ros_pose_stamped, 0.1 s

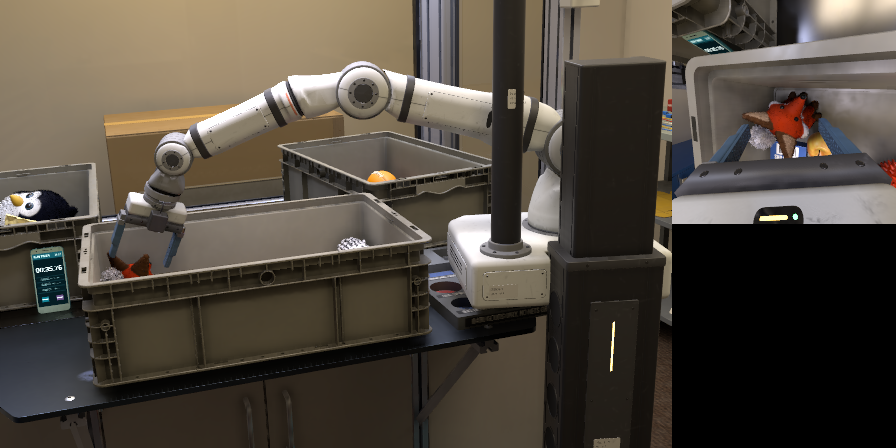R 101 833 140, 9 41 -91, 34 -87 -36, 98. Base. Camera -1403 472 626, 96 -2 -28, -3 -100 -5
pose: {position: {x: 0.1013, y: 0.8329, z: 0.1400}, orientation: {x: -0.963, y: -0.161, z: -0.080, w: 0.200}}
gripper: {position: 0.0979}
base: {forward: 0.0000, left: 0.0000, turn_left: 0.000}

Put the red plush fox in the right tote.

pose: {position: {x: 0.1022, y: 0.8392, z: 0.1147}, orientation: {x: -0.963, y: -0.161, z: -0.080, w: 0.201}}
base: {forward: 0.0001, left: 0.0000, turn_left: 0.000}
